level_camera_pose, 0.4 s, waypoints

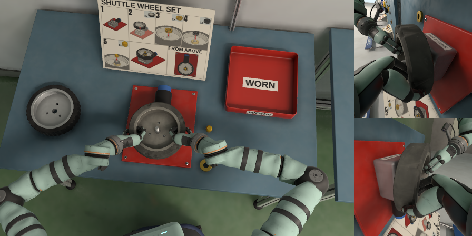R 13 1210 373, -3 71 71, -100 -1 -3, 22, tips 13 23 105, 20 58 106, 5 58 106. L -155 1211 369, -2 71 71, -100 0 -3, 23, tips 13 -18 104, 17 -53 104, 4 -55 104. Base. Camera 1324, 0 95 33, 100 0 0
R503802343497571571400499497022t500500500i500500500m500500500 L461803342498571571400500497023t500500500i500500500m500500500 B500500500

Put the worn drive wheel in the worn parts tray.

R503802343497571571400499497005t506541476i496474490m498476487 L461802342498571571400500497006t505456478i499526487m501514495
